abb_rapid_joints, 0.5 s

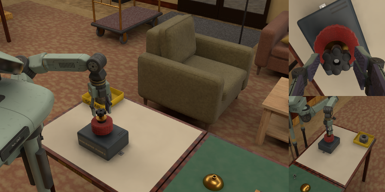R joints -37 112 65 120 58 98 -136, 532 -181 209, 0 0 -100, 72 -70 0, 57. Torso joints 615. Base. Camera -506 -698 1047, 80 24 -55, 29 -96 1
MoveAbsJ [-37.3,112.3,65.0,120.4,57.9,98.2,-136.4], vmax, fine, tool0;
g_MoveTo 57.5;
Set_torso [614.9];
Set_base [0.0,0.0,0.0];

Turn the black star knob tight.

MoveAbsJ [-37.3,112.4,65.1,120.4,57.9,98.1,-136.4], vmax, fine, tool0;
g_MoveTo 11.1;
Set_base [-0.3,0.0,0.0];
